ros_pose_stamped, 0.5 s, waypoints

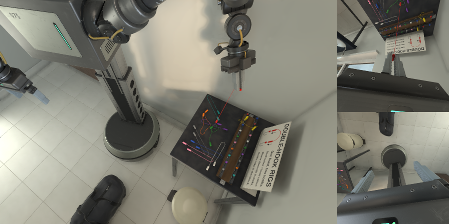R 313 -47 1188, 0 0 -100, 0 -100 0, 110. L 80 704 1189, 41 33 -85, -63 77 0, 8. Base. Camera 524 557 1689, -47 -15 -87, -25 97 -3
right_pose: {position: {x: 0.3133, y: -0.0472, z: 1.1880}, orientation: {x: 1.000, y: 0.000, z: 0.000, w: 0.000}}
right_gripper: {position: 0.1100}
left_pose: {position: {x: 0.0798, y: 0.7041, z: 1.1888}, orientation: {x: -0.324, y: 0.906, z: 0.091, w: 0.257}}
left_gripper: {position: 0.0078}
base: {forward: 0.0000, left: 0.0000, turn_left: 0.000}

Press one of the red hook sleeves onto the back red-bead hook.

right_pose: {position: {x: 0.3133, y: -0.0474, z: 1.1880}, orientation: {x: 1.000, y: 0.000, z: 0.000, w: 0.000}}
left_pose: {position: {x: 0.0798, y: 0.7041, z: 1.1889}, orientation: {x: -0.330, y: 0.904, z: 0.091, w: 0.255}}
left_gripper: {position: 0.0051}
base: {forward: -0.0002, left: 0.0000, turn_left: 0.001}
